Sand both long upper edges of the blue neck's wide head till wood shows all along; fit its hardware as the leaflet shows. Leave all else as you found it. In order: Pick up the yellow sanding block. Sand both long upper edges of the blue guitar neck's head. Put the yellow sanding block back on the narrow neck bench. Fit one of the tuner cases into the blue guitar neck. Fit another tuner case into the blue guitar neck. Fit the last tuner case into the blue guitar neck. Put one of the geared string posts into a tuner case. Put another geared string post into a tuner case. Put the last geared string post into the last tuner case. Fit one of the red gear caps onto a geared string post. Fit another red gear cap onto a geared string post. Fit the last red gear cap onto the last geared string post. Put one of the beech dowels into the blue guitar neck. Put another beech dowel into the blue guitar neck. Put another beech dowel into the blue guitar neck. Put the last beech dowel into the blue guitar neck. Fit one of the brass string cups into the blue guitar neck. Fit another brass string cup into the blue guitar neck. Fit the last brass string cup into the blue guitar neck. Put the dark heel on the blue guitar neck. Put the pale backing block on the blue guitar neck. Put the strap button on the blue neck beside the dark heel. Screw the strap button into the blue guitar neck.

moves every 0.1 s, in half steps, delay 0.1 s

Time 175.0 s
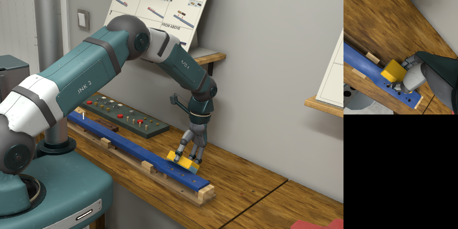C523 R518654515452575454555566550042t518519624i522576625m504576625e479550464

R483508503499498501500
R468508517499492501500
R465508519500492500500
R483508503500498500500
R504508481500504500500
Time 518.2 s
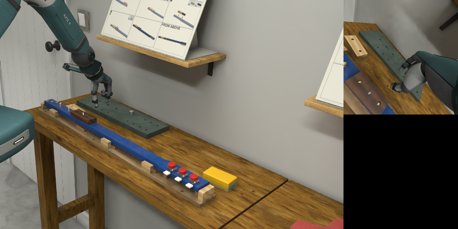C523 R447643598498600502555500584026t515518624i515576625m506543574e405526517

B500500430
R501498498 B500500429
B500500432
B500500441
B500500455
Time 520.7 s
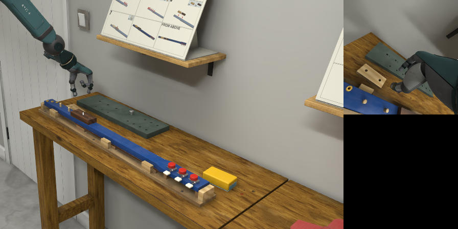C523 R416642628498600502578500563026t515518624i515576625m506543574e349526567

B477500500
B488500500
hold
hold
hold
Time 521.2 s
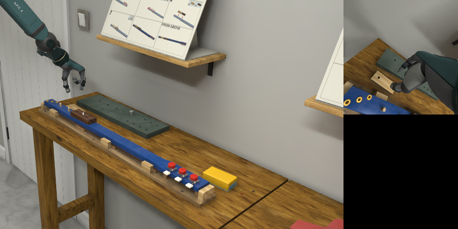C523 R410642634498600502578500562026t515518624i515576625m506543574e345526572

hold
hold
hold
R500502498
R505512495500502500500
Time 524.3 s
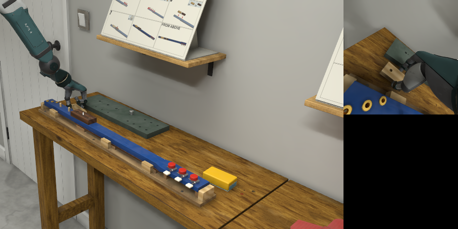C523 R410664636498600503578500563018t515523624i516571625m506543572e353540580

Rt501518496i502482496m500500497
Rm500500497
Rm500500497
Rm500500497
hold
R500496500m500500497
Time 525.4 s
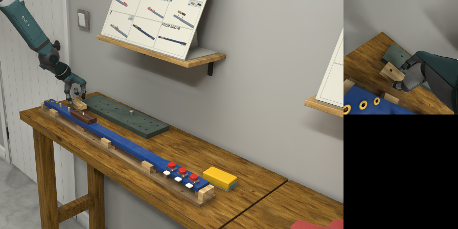C523 R409650636498600503577500563019t515524624i516571626m507544563e348532576

R426446491500492500500
R408470489500490500500
R408482489500488500500
R428486491500490502500
R452486496500494502500
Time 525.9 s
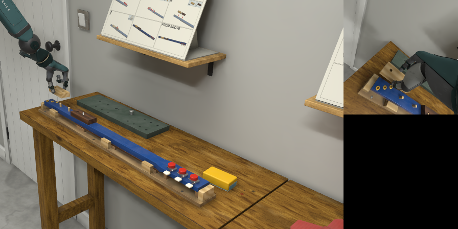C523 R390643633498600503572499569019t515524624i516571626m507544563e336521571

R476492499
hold
hold
hold
hold
hold
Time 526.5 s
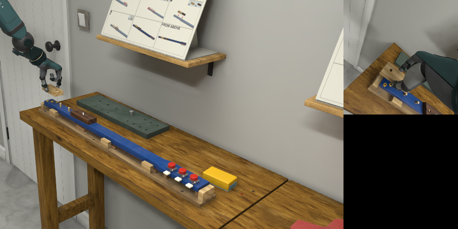C523 R387642633498600503571500570019t515524624i516571626m507544563e334520570

B504500500
R500498500 B516500500
B533500500
B547500499
B552500499
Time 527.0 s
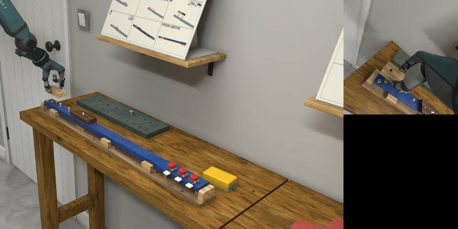C523 R395642625498600503571500570019t515524624i516571626m507544563e342519562

B548500499
B537500500
B521500500
hold
hold
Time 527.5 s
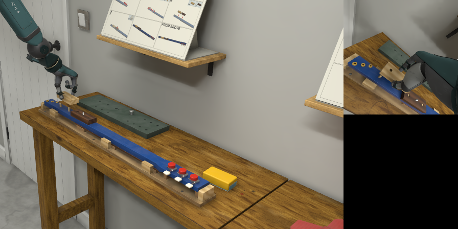C523 R407642614497600503571500570019t515524624i516571626m507544563e354519551

hold
hold
hold
hold
R495508503
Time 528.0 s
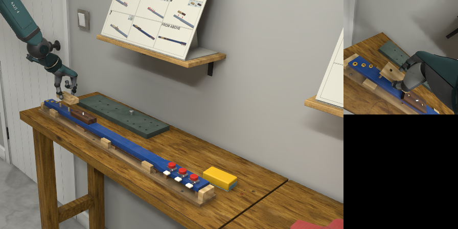C523 R406642614498600503571500570019t515524624i516571626m507544563e354519551

R495516505500498500500
R495514503
hold
hold
hold
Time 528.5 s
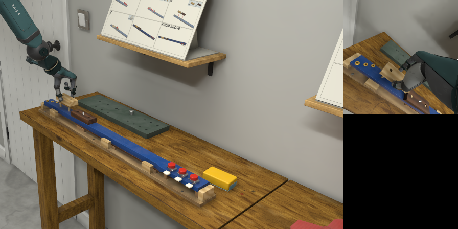C523 R405644615498600503571500571019t515524624i516571626m507544563e354521552

R493508496498498500500
R485518495498496498500
R487522495500496498500
R493520496
R498512500
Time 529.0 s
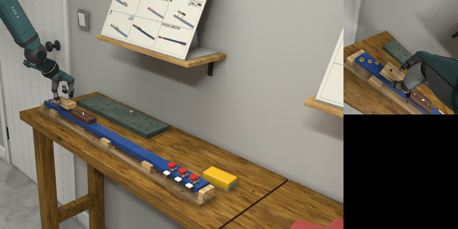C523 R403648614499600502569499572019t515524624i516571626m507544563e355522554

hold
hold
hold
hold
hold
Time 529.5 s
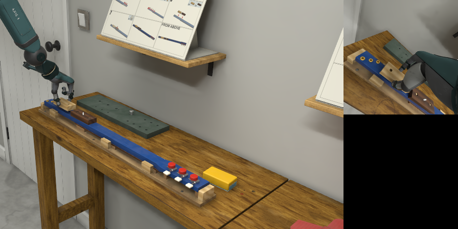C523 R403649614499600502569499572019t515524624i516571626m507544563e355522554

R500508500
R500514498
R500518498
R500516500
R500510500
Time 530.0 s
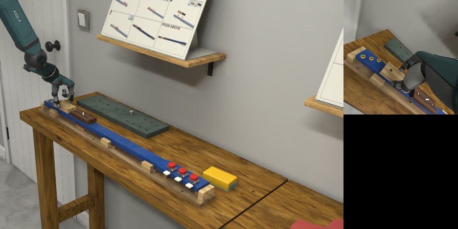C523 R403652614499600502569499572019t515523624i515571625m507544563e357524556

hold
hold
R500500500
hold
hold
hold
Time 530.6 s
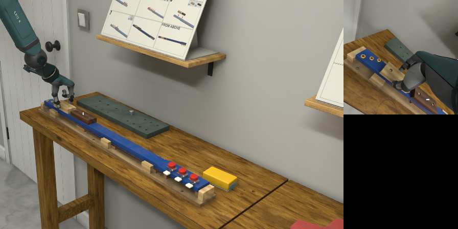C523 R403652614499600502569499572019t515523624i515571626m507544563e357524556

R500500500
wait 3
Rt502513497i501488497
R500504500t500504499i500496499
R500508500t500499500i500501500
Rt500497500i500503500
R500504498t500495500i500505500m500500501
Rt500494500i500506500m500499505
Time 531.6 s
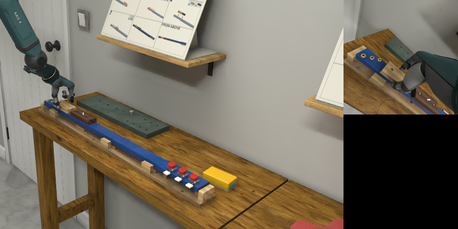C523 R403653614499600502569499572024t515520624i515574625m507544563e357524556

Ri500504500m500500506
Rt500498500i500501500m500500506
R500496500m500500506
R500478500
R506464501500500500500t500506500i500495500m500500504
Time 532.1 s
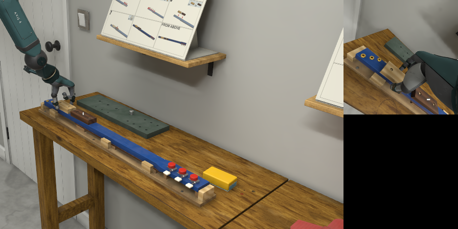C523 R404651614499600502569499572029t515516624i515577625m507544573e356523555

R538468504500504500500t500505500
R572480508500508500500t500505500i500495500
R598494512498512500500t500504500i500495500
R605502513498512500500i500495500
R608516512498510500500t500504500
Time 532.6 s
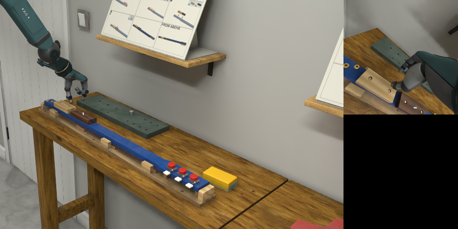C523 R424647617498600501575500566018t515523624i515569626m507544575e362526555

R608524512500510498500i500496499m500500499
R610524512500510498500t500509498i501491498m500500497
R608516512500510498500t500502499i500497499m500500499
R610512510500508498500t500499501i500503501m500500501
R610510510500508498500t500496501i499505501
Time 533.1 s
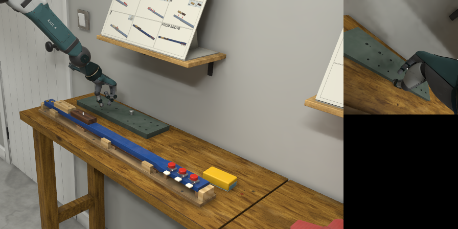C523 R451652620499600500580501560013t515527624i516566625m507544574e376541558

R606510511500506498500
R592510510500506498500
R563512511
R533512511500500498500
R511508508
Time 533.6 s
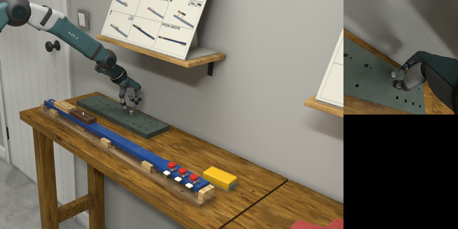C523 R468655623499600500582501557015t515525624i515568625m507544574e385556560

R502502502
hold
hold
R498508508
R499516516500498500500
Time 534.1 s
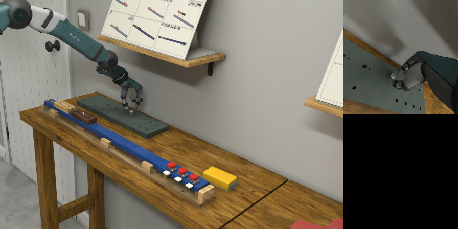C523 R468656625500600500582500558015t515525624i515568625m507544574e385557561

R498524512
R499522504
R498514500
hold
hold
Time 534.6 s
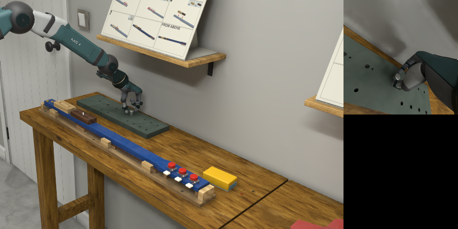C523 R468660626500600500581500558015t515525624i515568625m507544574e385561562

Rt500505500i500496500
R500498500
Rt500505500i500496500
Rt500504500i501496500
Rt500504500i501496500
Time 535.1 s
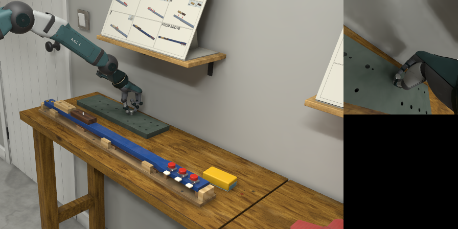C523 R468659626500600500581500558007t515531624i515563625m507544574e385561562

Rt500504500i501496500
Rt500501500i500499500
Rt500505498i500495498m500500498
Rt501509497i501491497m500500497
Rt501510497i501490497m500500497
Rm500500497
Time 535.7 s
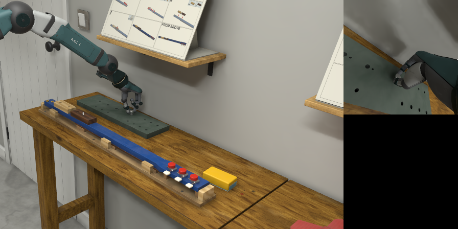C523 R468659626500600500581500558004t516533624i516561625m507544572e385561562

Rm500500497
Rm500500497
Rm500500497
hold
R500496500m500500497
R500480500
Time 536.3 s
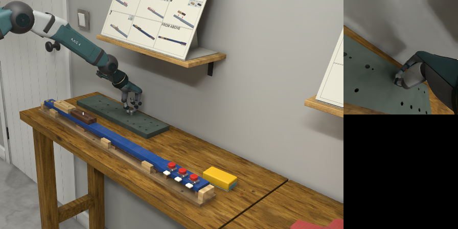C523 R468659626500600500581500558005t515532624i516561625m507544566e385561562

R497464495m500500497
R474460476
R450466455500502500500m500501497
R431470437
R422470429500502500500
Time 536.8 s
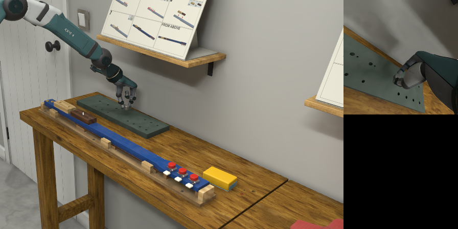C523 R459651618500600500582500558005t516532624i516561625m507545563e380546557

R421464429
R422460429500502502500
R421466427500504502500
R419476426
R421486429498502502500
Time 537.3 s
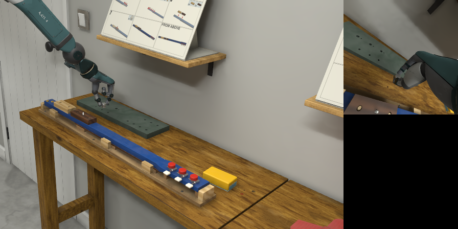C523 R439643600501600501583499556005t516532624i516561625m507545562e367526547

R427492436498502502500
R446500456
R464504478500500502500
R483504494
hold
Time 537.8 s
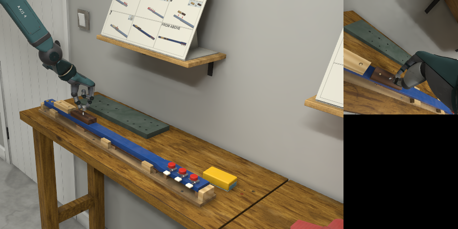C523 R427642591500600500583500555005t516532624i516561625m507545562e361519542

hold
hold
R497504504500502502500
R497508505502502502500
R496512507504504503500
R497512505504504503500
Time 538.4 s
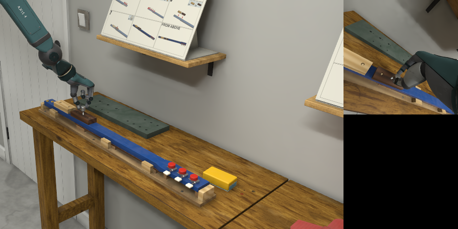C523 R426643591499600501584500554005t516532624i516561625m507545562e362520543

R497514504
R498514502
R498510500
hold
hold
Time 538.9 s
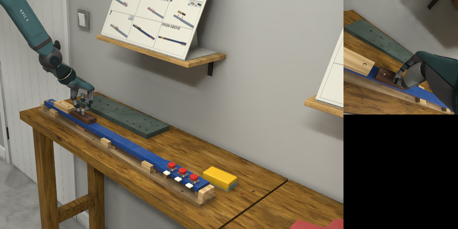C523 R426647592498600502585501553005t515533624i515561625m507545562e363521544

hold
Rt501510497m500500501
Rt500500499i500500499m500500502
Rt500495500i500505500
Rt496495500i503504500m500500503
Rt491498500i508501500
Rt488503500i512496500m500500502
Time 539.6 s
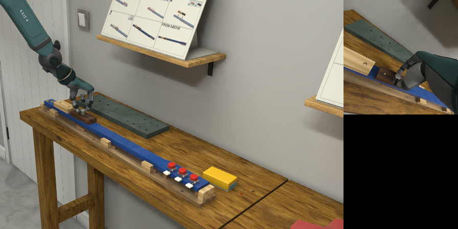C523 R426647592498600502585501553011t512529624i519565625m507545566e363521544

Rt489506500i511494500m500500502
Rt495508500i505493500
Rt503510500i498491499
Rt508512499i494488497
Rt511508499i495491497m500500501
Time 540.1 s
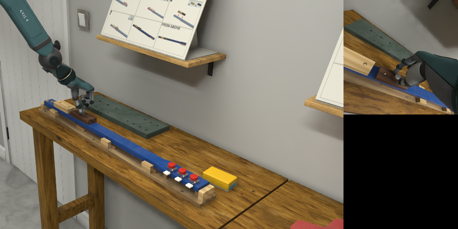C523 R426646592498600502585501553000t504538624i526556625m507545568e363521544

hold
Ri496493497
Rt510507498i496493497
Rt510508497i495493496
Rt511509496i495492496
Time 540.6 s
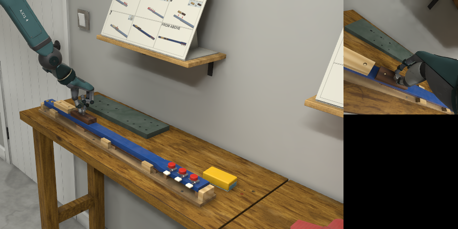C523 R426646592498600502585501553001t507536624i523558625m507545568e363521544

Rt511510496i495491496
hold
Rt508512496
Rt503499500i498500500m500500501
Rt502497500i498503500
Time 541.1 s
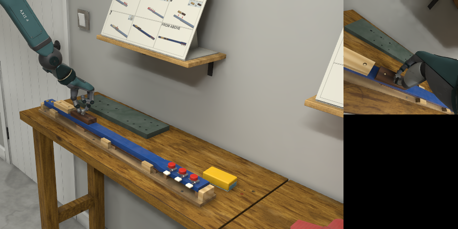C523 R426647592498600502585501553005t515533624i516561625m507545569e363521544

Rt502495500i499505500
R500500500t499496500i500503500
Rt494498500i506501500
Rt488502500i510497500
Rt486506500i512495500
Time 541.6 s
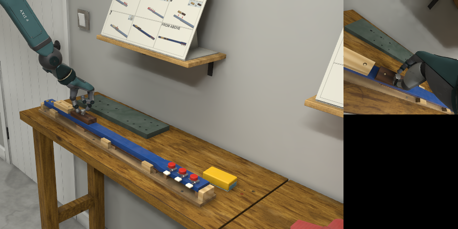C523 R426647592498600502585501553010t510529624i521565626m507545569e363521544

Rt491507500i508494500
Rt499509499i501492499
Rt507511498i496489497
Rt509512498i494488496
Rt510507499i496493498
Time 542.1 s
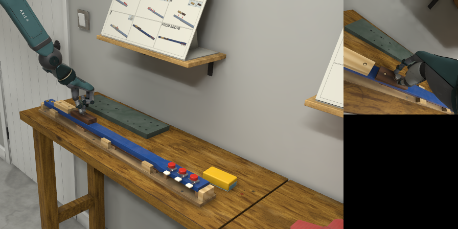C523 R426647592498600502585501553000t504538624i526555625m507545569e363522544

hold
Rt510507498i496494497
Rt511508498i496493497
Rt511509497i495492496
Ri496492496
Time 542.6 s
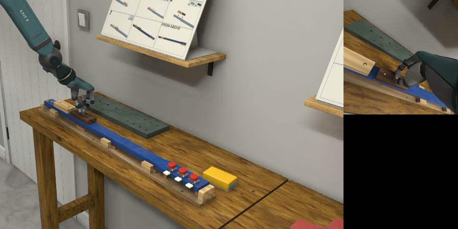C523 R426646592498600502585501553002t509534625i521559625m507545569e363521544

Rt510511496i496491496
Rt509512496
Ri499489497
Rt504499499i498502500
Rt503496499i499504500
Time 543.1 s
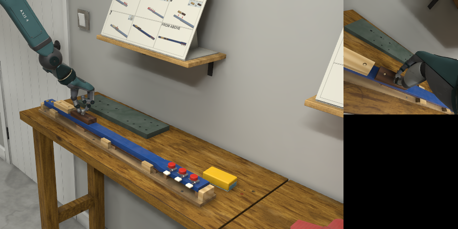C523 R426647592498600502585501553006t515532624i516562625m507545569e363521544

Rt502495500i499505500
Rt496497500i503503500
Rt490500500i509500500
Rt486504500i512495500
Rt488506500i511494500
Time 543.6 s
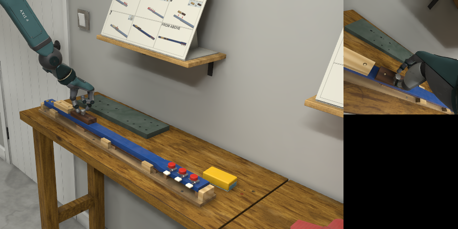C523 R426647592498600502585501553008t505531624i526563626m507545569e363521544

Rt496508500i504492499
Rt504511499i497490498
Rt509512498i494488497
Rt510508499i495492498
hold
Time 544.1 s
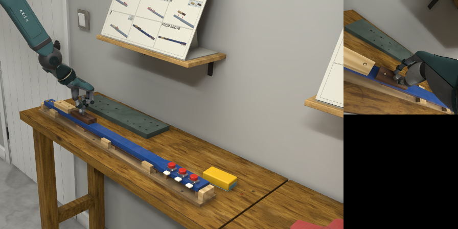C523 R426647592498600502585501553000t505538624i526555625m507545569e363521544

Rt510507498i496494497
Ri496493497
Rt510508497i495493496
Rt510509497i495492497
Rt511510496
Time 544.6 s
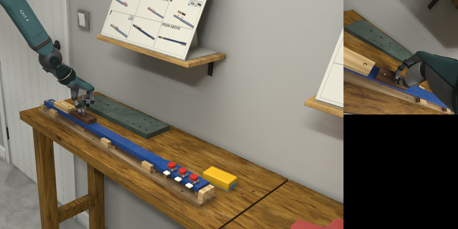C523 R426647592498600502585501553003t510534624i519559625m507545569e363521544

Rt510512496i497490496
Rt508512496i499489496
Rt503500500i498501500
Rt502497500i499504500
Rt502495500i499505500
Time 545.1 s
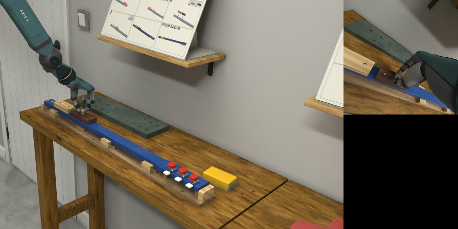C523 R426646592498600502585501553006t516532624i516562626m507545569e363521544

Rt498496500i501504500
Rt492499500i506501500
Rt487503500i511497500
Rt487506500i512494500
Rt493507499i507493499
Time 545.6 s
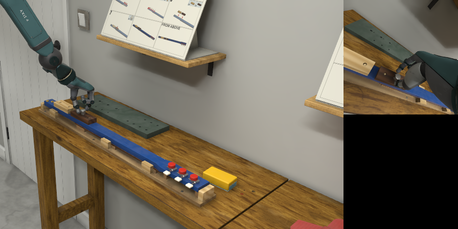C523 R426647592498600502585501553006t503532625i528562626m507545569e363522544

Rt501509499i500491498
Rt507512498i495489497
Rt509512498i494489497
Rt510507499i496493498
Ri497494498
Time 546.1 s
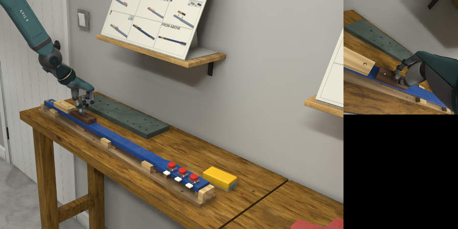C523 R426646592498600502585501553000t505537624i525555625m507545569e363521544

Rt510507498i496494497
Rt510508498
Rt510509497i495493497
Rt510510496i495492496
Rt510511496
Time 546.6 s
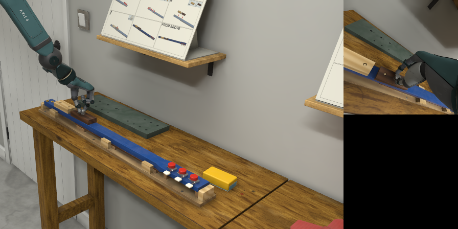C523 R426646592498600502585501553003t511534624i518560625m507545569e363521544

Rt509512496i498490497
hold
Rt503498499i499502500
Rt502495500i499505500
Rt499495500
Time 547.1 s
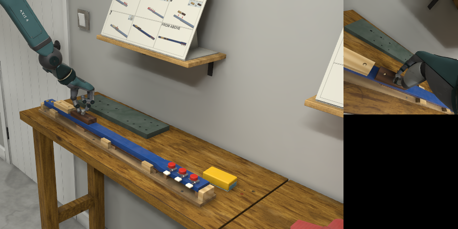C523 R426647592498600502585501553008t517531624i515564625m507545569e363521544

Rt494497500i504503500
Rt489501500i510499500
Rt487505500i513495500
Rt490507500i509493500
Rt497509500i502492499
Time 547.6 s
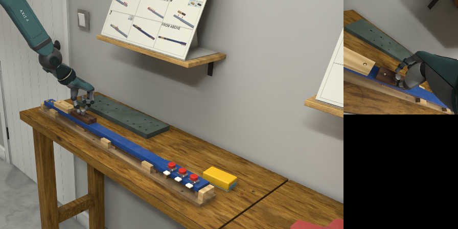C523 R426647592498600502585501553004t502534624i529560626m507545569e363522544

Rt505511499i496490498
Rt509512498i494488496
Rt510507499i496493498
Rt510506499
Rt510507498i496493497
